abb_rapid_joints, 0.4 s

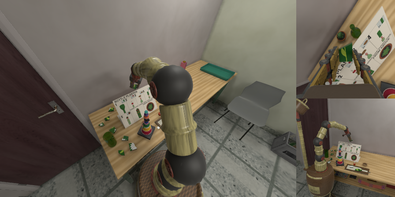R joints 21 -2 30 88 2 32 35, 664 -233 343, 50 -17 -85, -75 -58 -32, 36. Torso joints 176. Base. Camera 40 137 891, 54 -46 -70, -64 -77 0
MoveAbsJ [20.6,-1.7,30.1,87.9,1.5,31.7,34.9], vmax, fine, tool0;
g_MoveTo 35.7;
Set_torso [176.0];
Set_base [0.0,0.0,0.0];

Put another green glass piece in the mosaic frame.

MoveAbsJ [30.2,-6.2,30.9,92.7,0.4,31.8,34.4], vmax, fine, tool0;
g_MoveTo 31.1;
Set_base [-0.1,0.0,0.0];
